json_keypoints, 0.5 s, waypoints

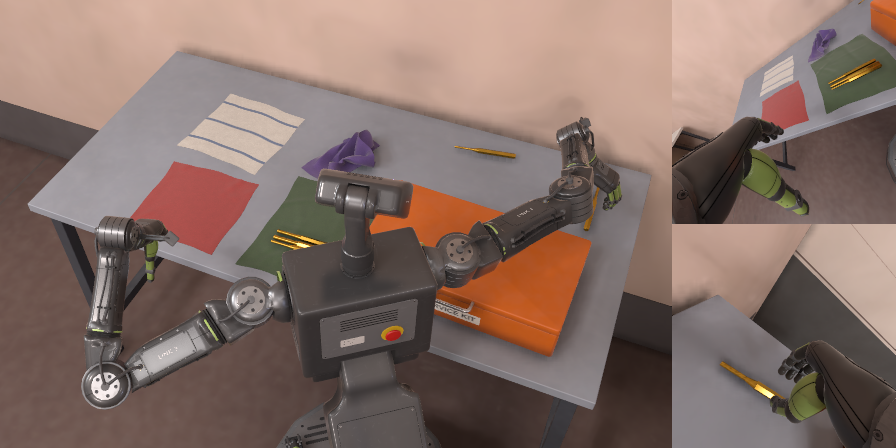R 331 -755 55, 0 -1 -100, -59 -80 0, 33, tips 15 23 124, 21 71 126, 4 71 125, -12 72 122, -27 74 109. L 270 400 232, 0 0 -100, -94 35 0, 96, tips 15 12 123, 21 -106 124, 4 -106 125, -13 -107 122, -28 -104 102. Base. Camera -917 248 1562, 66 -15 -74, -24 -97 -2
{"right": {"points": [330.6, -754.8, 175.0, 346.5, -734.0, 54.9, 314.8, -776.8, 55.1], "thumb": [14.7, 22.8, 124.2], "index": [20.8, 70.8, 125.7], "middle": [3.8, 71.3, 125.5], "ring": [-12.4, 71.7, 121.8], "little": [-27.3, 73.5, 109.0]}, "left": {"points": [270.0, 399.4, 352.5, 215.5, 420.2, 232.6, 324.1, 379.5, 232.3], "thumb": [15.1, 12.0, 123.1], "index": [21.1, -105.7, 124.2], "middle": [4.0, -106.2, 125.3], "ring": [-12.6, -106.9, 121.5], "little": [-28.1, -104.4, 102.2]}, "base": [0.0, 0.0, 0.000]}

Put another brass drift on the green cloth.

{"right": {"points": [328.9, -743.7, 146.4, 344.9, -722.8, 26.3, 313.0, -765.9, 26.5], "thumb": [14.8, 22.5, 124.2], "middle": [3.6, 71.4, 125.4], "little": [-27.2, 73.7, 109.0]}, "left": {"points": [270.1, 399.4, 352.4, 215.6, 420.1, 232.6, 324.2, 379.4, 232.3]}, "base": [0.1, 0.3, 0.000]}
